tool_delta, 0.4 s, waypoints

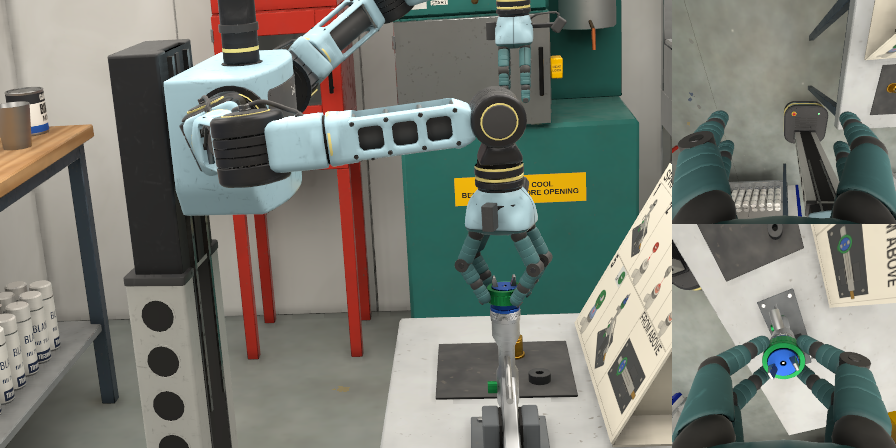R 176 483 1326, 1 100 -1, 90 -1 -44, 27, tips 18 -22 131, 19 21 130, -19 20 130, -19 -21 130. L 299 349 2010, 0 100 0, -17 0 -98, 112, tips 19 66 131, 19 -66 131, -19 -66 131, -19 66 131. Base. Camera 693, -2 28 96, 100 7 0

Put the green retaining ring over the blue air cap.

R500500510502500501485t500509498i501486494m501485495r501513495 L500500500500500500500 B500500500
